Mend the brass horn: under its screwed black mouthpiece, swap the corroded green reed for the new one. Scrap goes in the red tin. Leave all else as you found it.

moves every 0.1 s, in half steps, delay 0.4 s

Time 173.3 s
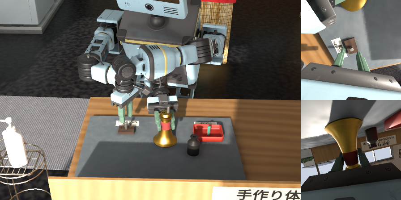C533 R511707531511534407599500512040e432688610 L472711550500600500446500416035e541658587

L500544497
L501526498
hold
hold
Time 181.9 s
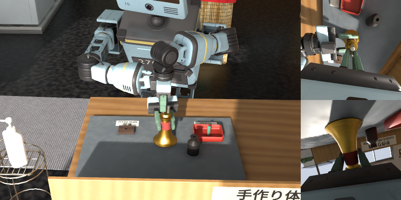C533 R511707531511534407599500512040e432688610 L507691536500600500497500400010e565648586

L500504500
L500506500
L500506500
L501504498
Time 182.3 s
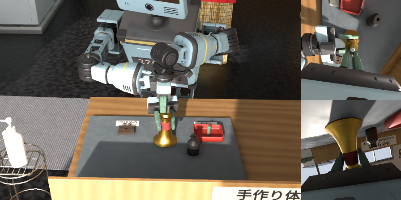C533 R511707531511534407599500512040e432688610 L507691536500600500497500400010e565648586

L501504498
L500506500
hold
L498508499
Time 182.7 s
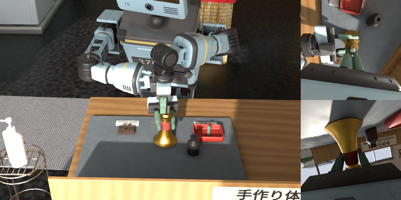C533 R511707531511534407599500512040e432688610 L507692536500600500497500400010e566648586

hold
L500506500
hold
L500506500501500498500
hold
R500500500 L500500500500500500500
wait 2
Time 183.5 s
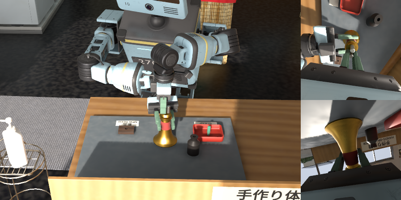C533 R511707531511534407599500512040e432688610 L507692536500600500497500400010e566648586

hold
hold
L500500500500500500514
hold
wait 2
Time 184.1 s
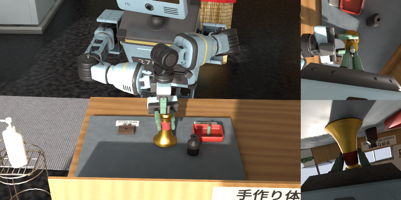C533 R511707531511534407599500512040e432688610 L507692536500600500497500400010e566648586

L500484500
L501456498
L516442489500502500505
L545450471
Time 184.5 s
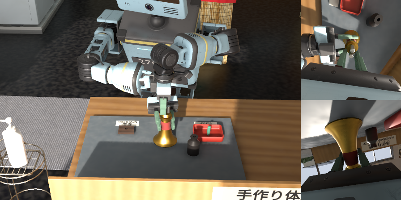C533 R511707531511534407599500512040e432688610 L507692536500600500497500400024e566648586

L570472455500502500515
L581494446500502500500
L580520448500502500515
L574544453500502500500
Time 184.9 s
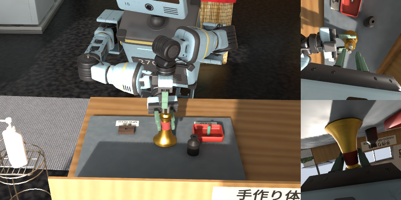C533 R510707531511534407599500512040e432688610 L509683535500600500496500400029e564646587

L559564462500502500508
L539582475500502500500
L524584485
L510572493
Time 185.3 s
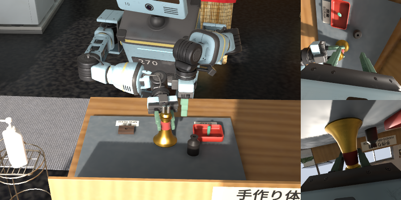C533 R511707531511534407599500512040e432688610 L526684524499600500495500400058e567648586

L501546498
L500520500
hold
hold
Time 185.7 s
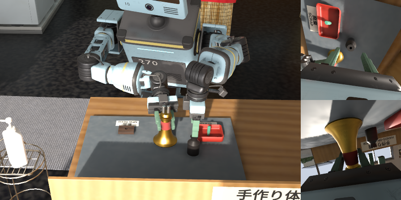C533 R511707531511534407599500512040e432688610 L534701519499600500494500400066e575656583

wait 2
L499522502
L499546502500500500495
L499560502
L499558502500500500491
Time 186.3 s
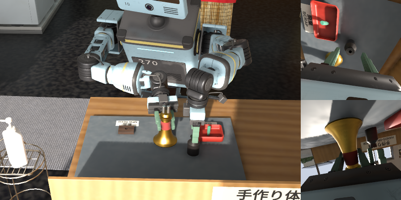C533 R511707531511534407599500512040e432688610 L534705518500600500494500400066e577658582

L500554500e507514498
L502548501e507514498
L500528500
hold
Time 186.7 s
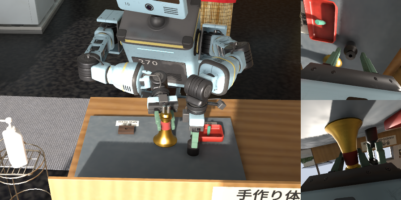C533 R511707531511534407599500512040e432688610 L534713519500600500494500400061e579662582

hold
L499500502500502500476
hold
L500500500500500500500
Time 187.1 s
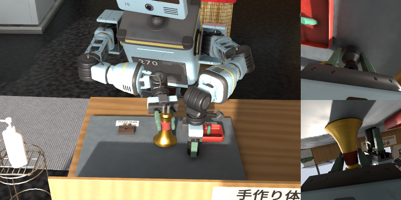C533 R511707531511534407599500512040e432688610 L534723519500600500494500400056e580665581

hold
hold
hold
L500470500
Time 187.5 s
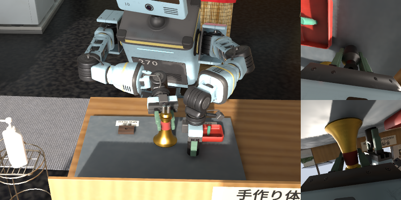C533 R511707531511534407599500512040e432688610 L534723519500600500493500400043e580665581

L500438500
L500412500
L499402502
L495398504
L488398506
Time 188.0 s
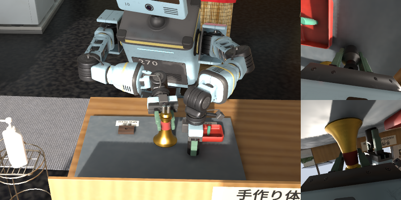C533 R511707531511534407599500512040e432688610 L534721519500600500493500400042e580664581

L481400511
L473406519
L456422532
L438442541
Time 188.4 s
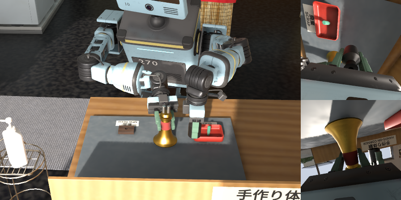C533 R511707531511534407599500512040e432688610 L533700519499600500493500400042e576656583

L427474550
L423500552
L437522543e496490505
L457534530
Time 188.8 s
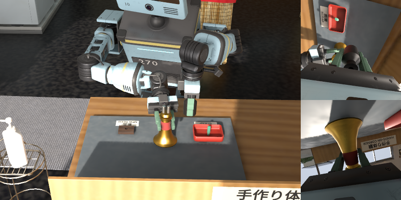C533 R511707531511534407599500512040e432688610 L527680524499600500493500400042e567648586

L479540514
L494542505
L500538500
L501534498
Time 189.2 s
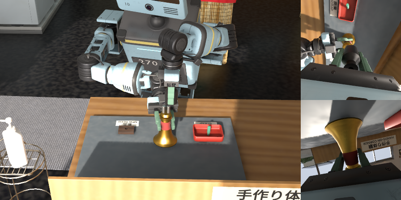C533 R511707531511534407599500512040e432688610 L512679534500600500493500400042e564644588

L500522500
hold
hold
hold
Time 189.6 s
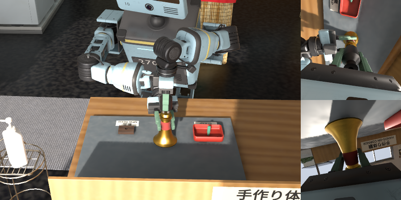C533 R511707531511534407599500512040e432688610 L509687536500600500493500400042e566647587

hold
hold
L502500501
L502502501
L503504500
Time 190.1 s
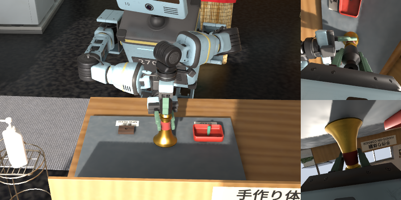C533 R511707531511534407599500512040e432688610 L509690536500600500493500400042e567648586

L500508500
L500510500
L500510500
L500508500
L500512500
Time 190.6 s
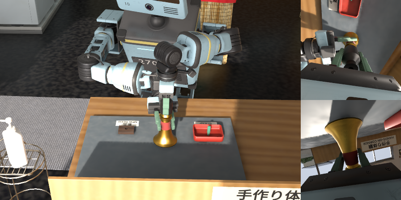C533 R511707531511534407599500512040e432688610 L510691536500600500493500400042e568648586

hold
L500500500
hold
hold
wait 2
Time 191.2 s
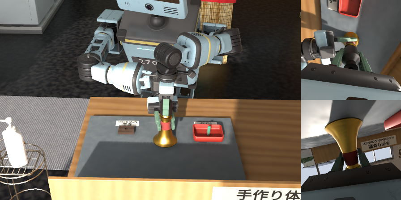C533 R511707531511534407599500512040e432688610 L509692536500600500494500400042e568648586

hold
L500504500
L500506500
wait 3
L500504500
L502500501
hold
L500504500
L500508500
L500510500
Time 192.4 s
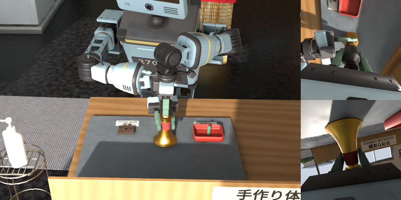C533 R511707531511534407599500512040e432688610 L509692536500600500493500400042e568648586

L500506500
hold
hold
L500502500500550500500
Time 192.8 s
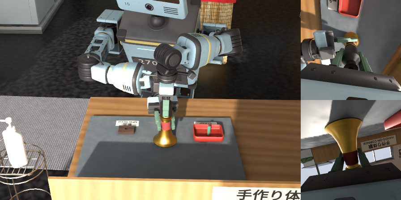C533 R511707531511534407599500512040e432688610 L510693536500600500493500400042e568648586

L500502500500600500500
L500502500500618500500
L500502500500618500500
L500502500499620502500
L500502500499618502500
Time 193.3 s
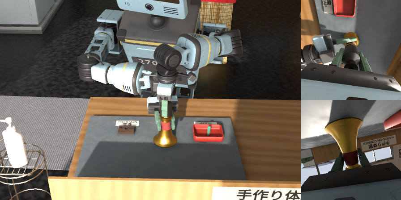C533 R511707531512534407599500512040e432688610 L509693536500600500469500405042e568649585

L498502499500618500500e501508498
L498502499500620500500
L498502499499620502500
L500502500499620502500
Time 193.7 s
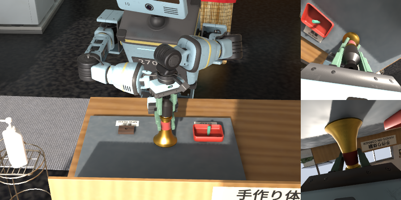C533 R511707531511534407599500512040e432688610 L510693537500600500407500464042e569652584

L500502500500620500500
L498502499500620500500
L498502499502620501500
L500502500502620501500e503506500
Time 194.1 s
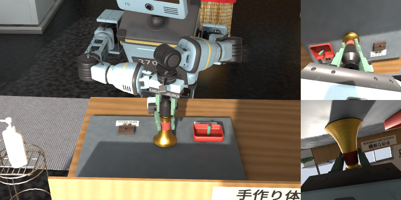C533 R510707531511534407599500512040e432688610 L510693536500600500414500550042e569654583

L500502500500618500500
L499502502500618500500
L500502500502620501500
L500502500502620501500
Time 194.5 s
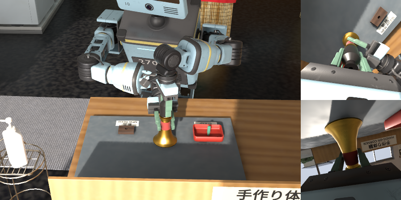C533 R510707531511534407599500512040e432688610 L510693536500600500485500599042e569657582

L499502502500620500500
L499502502500620500500
L500502500500620500500e497500498
L500502500500618500500
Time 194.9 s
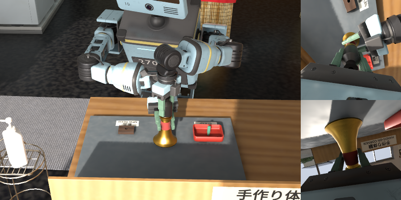C533 R511707531511534407599500512040e432688610 L510693536500600500568500574042e569658582

L500502500500620500500
L500502500500612500500
L500502500500570500500
hold
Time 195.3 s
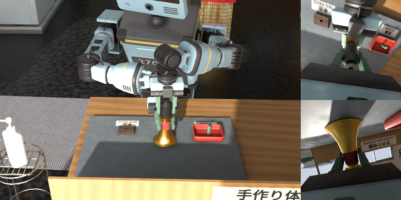C533 R511707531511534407599500512040e432688610 L509693536500600500600500493042e569660581

L500502500500504500500
hold
hold
L500502500500500500510
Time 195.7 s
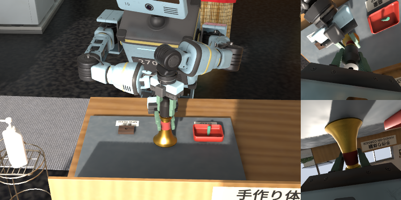C533 R511707531511534407599500512040e432688610 L509693536499600500576500435042e569661581

hold
L500500500
hold
L500498500500490500500
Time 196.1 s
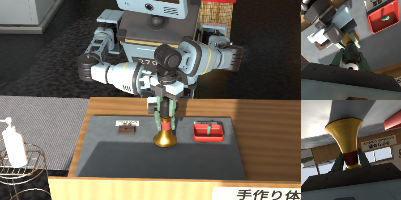C533 R511707531511534407599500512040e432688610 L509693536499600500575500434042e569661581

L500500500500450500500e500488503
L500500500500408500500e502476507
L500500500500386500500
L500500500500382500500
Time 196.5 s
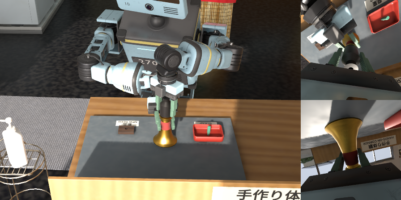C533 R511707531511534407599500512040e432688610 L509693536500600500576500435052e569661581

L500500500500382500500
L500498500500382500500e501488506
L500500500502382501500
L500500500500382500500
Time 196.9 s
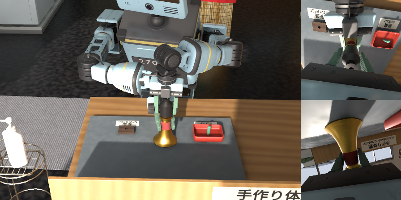C533 R511707531511534407599500512040e432688610 L509694536500600500600500498052e569658582

L500500500500382500500
L500500500500382500500e501486506
L502500501500382500500
L500500500500382500500
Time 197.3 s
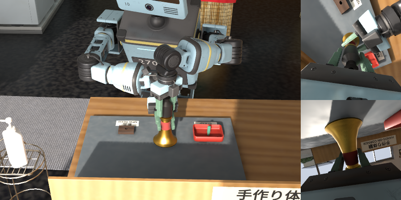C533 R511707531511534407599500512040e432688610 L509694536500600500565500576052e569656583

L500500500500382500500
L500500500500382500500
L500500500500386500500
L500500500500392500500
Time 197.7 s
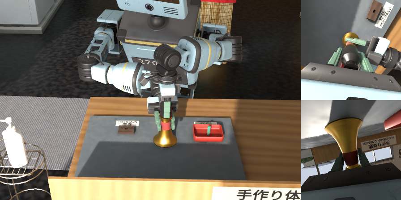C533 R511707531511534407599500512040e432688610 L509693537500600500483500599052e569654584

L500500500500390500500
L500500500500384500500
L500500500500382500500
L501500498500382500500
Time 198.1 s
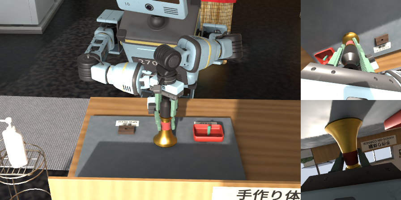C533 R511707531511534407599500512040e432688610 L509694536500600500414500551052e569652584

L500500500500382500500
L500500500500386500479e495484506
L500500500502422501500
L500498500500468500500
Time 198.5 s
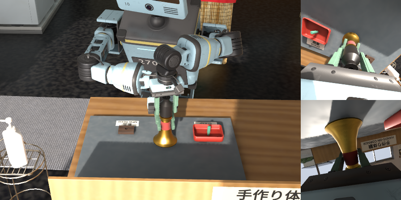C533 R511707531511534407599500512040e432688610 L509694536500600500405500468052e569650585

hold
L500500500500504500500
L500500500500542500500
L500500500500588500500
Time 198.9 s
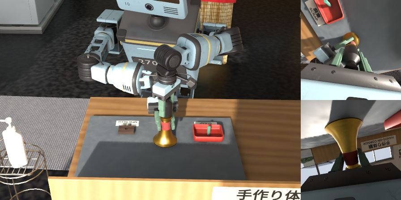C533 R511707531511534407599500512040e432688610 L510694536499600500446499416043e568648586

L500500500500612500500
L500500500500618500500
L500500500500620500500e501508496
L500500500500620500500
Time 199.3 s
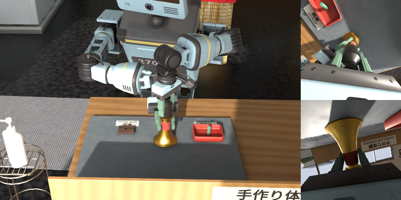C533 R511707531511534407599500512040e432688610 L509694536500600500430500429042e568648586

L500500500500620500500
L500500500500620500500
L500500500500620500500
L500500500500620500500
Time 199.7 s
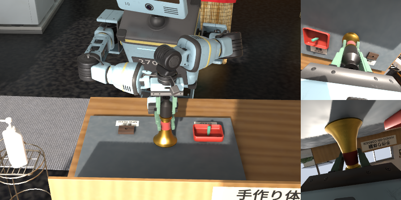C533 R511707531511534407599500512040e432688610 L509694536500600500400500509042e569651585

L500500500500620500500e501508498
L500500500500620500500
L500500500500620500500
L500500500500620500500
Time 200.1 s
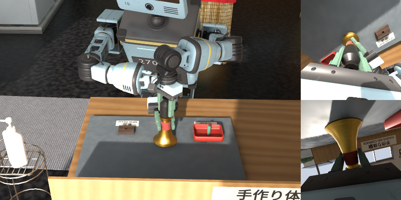C533 R511707531511534407599500512040e432688610 L509694536500600500445500583042e569654583

L500500500499620502500
L500500500499620502500e502506497
L500500500500620500500
L498500499500620500500
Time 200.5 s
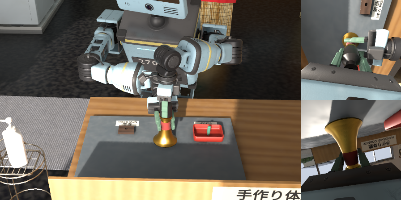C533 R511707531511534407599500512040e432688610 L510694536500600500531500595042e569656583

L498500499500620500500
L500500500500620500500
L499500502499620502500e501500498
L500500500500616500500
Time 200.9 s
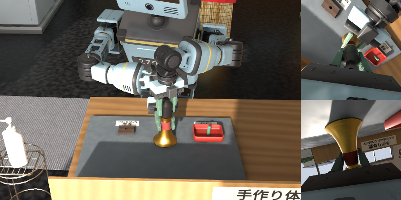C533 R511707531511534407599500512040e432688610 L510694536500600500593500536042e570658582

L500500500500580500500
L500500500500532500500
hold
hold
